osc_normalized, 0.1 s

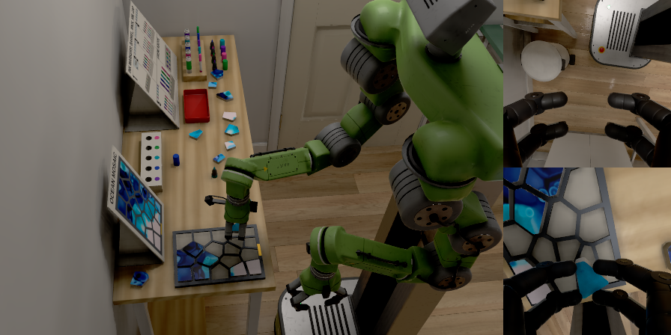R 404 -72 67, 0 0 -100, -22 -98 0, 15, tips 18 -17 130, 18 14 131, -18 13 130, -18 -14 131. L 235 193 126, 0 0 -100, -99 -11 0, 40, tips 19 28 131, 18 -28 130, -18 -28 131, -18 28 130. Base. Camera 501 768 1302, -10 -65 -75, -99 10 4

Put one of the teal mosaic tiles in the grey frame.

[0.000, 0.000, 0.000, 0.001, 0.001, -0.077, 1.00, 0.000, 0.000, 0.000, 0.000, 0.000, 0.000, 0.000, 0.000, 0.000, 0.000, 0.000, 0.000, 0.000, 0.000, 0.000, 0.000, 0.000, 0.000, 0.37, 0.000, 0.000, 0.000, 0.000, 0.000, 0.000, 0.000, 0.000, 0.000, 0.000, 0.000, 0.000, 0.000, 0.000, 0.000]
